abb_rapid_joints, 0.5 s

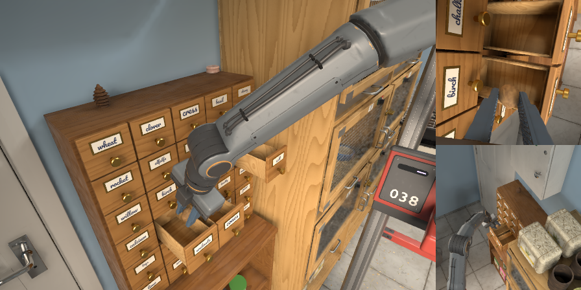R joints 44 25 100 -31 40 -22, 436 -528 1116, 0 -45 -89, 1 89 -45, 31. Torso joints 726. Camera 686 -119 1579, -60 -64 -48, -71 70 -6
MoveAbsJ [44.0,25.3,100.0,-30.9,39.8,-22.1], vmax, fine, tool0;
g_MoveTo 31.0;
Set_torso [726.1];

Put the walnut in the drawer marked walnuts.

MoveAbsJ [44.5,28.0,99.9,-32.6,37.2,-20.3], vmax, fine, tool0;
g_MoveTo 0.2;
